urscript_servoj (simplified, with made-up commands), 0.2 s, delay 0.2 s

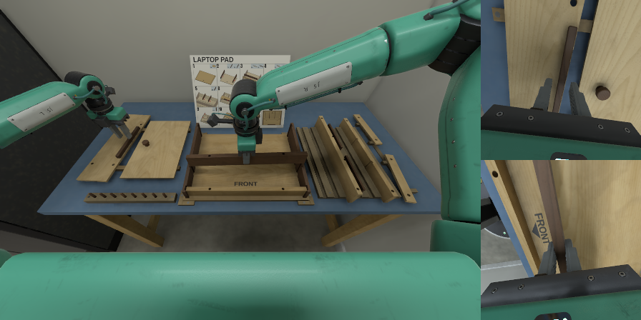R joints 116 17 -115 113 -72 68 -4, 465 -19 93, -1 -4 -100, 100 0 -1, 15. L joints 85 64 -86 86 -92 89 18, 620 479 49, 0 0 -100, -7 -100 0, 29. Torso joints 586. Base. Head 0 52. Camera 131 2 505, 62 0 -79, 0 -100 0
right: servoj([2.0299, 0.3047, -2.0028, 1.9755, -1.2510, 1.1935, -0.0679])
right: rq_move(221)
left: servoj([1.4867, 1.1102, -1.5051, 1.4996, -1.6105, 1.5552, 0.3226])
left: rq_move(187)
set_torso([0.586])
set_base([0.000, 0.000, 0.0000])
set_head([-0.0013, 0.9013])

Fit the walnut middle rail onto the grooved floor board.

right: servoj([2.0196, 0.3002, -2.0100, 1.9781, -1.2645, 1.1840, -0.0592])
right: rq_move(255)
